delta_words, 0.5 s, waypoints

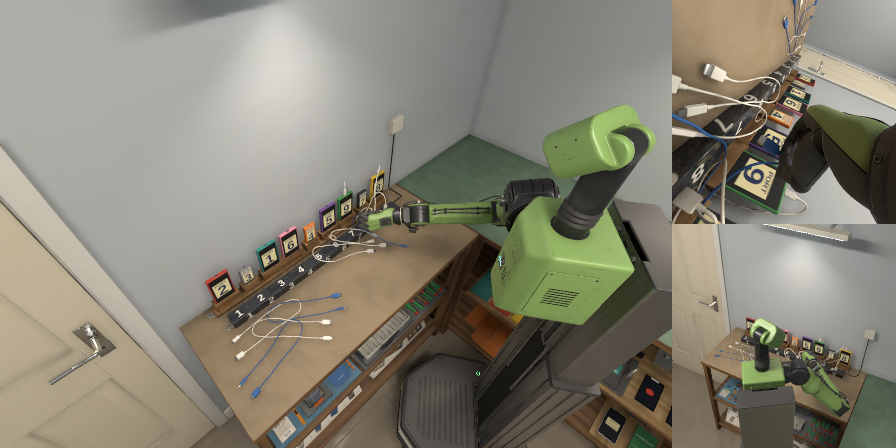R 68 915 933, -63 27 73, -75 4 -66, 0, tips 17 39 107, 19 52 108, 7 45 63, -11 43 57. Base. Camera 1041, -2 72 70, 100 3 0

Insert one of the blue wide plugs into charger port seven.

R down 7 near 1 tipaway 0t504522485i505480484m500501500r500500500 B500500500
